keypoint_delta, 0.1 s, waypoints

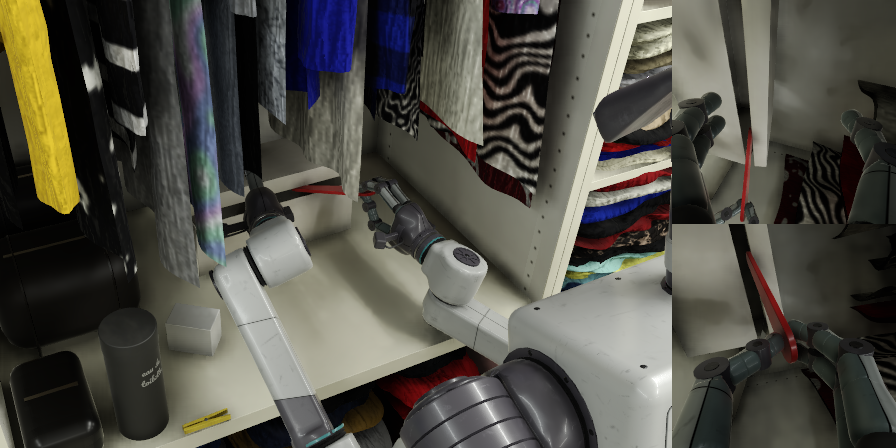R 85 762 1119, -61 -11 79, 15 -99 -2, 0, tips 0 -8 143, 12 9 145, -12 11 145. L -110 716 1044, -26 21 94, -16 -97 18, 109, tips 0 63 147, 12 -64 147, -12 -63 147. Camera 910, 2 60 80, 100 -4 0

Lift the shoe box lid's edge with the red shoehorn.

R492498500498495499497504499t500513494i500485492m500482491 L501501499500503499499494503t500500499i500504500m500504500
